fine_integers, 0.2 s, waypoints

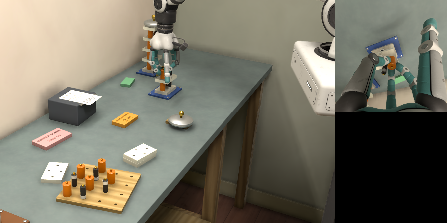R 544 -452 95, -1 0 -100, 100 -10 -1, 14, tips 0 -14 145, 100 -32 140, 9 13 146, -8 12 145, -89 -29 145. Camera 437 1116 673, 5 -90 -43, -100 -8 5
54414,-45244,9468,-23239,-21068,106,1387,0,-1440,14495,9991,-3246,14003,932,1301,14564,-845,1166,14512,-8941,-2885,14518

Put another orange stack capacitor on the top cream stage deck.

54248,-45027,8629,-23284,-21107,-30,0,0,1011,12746,9946,-3193,14079,-255,-680,13091,243,-504,13249,-8976,-2893,14461
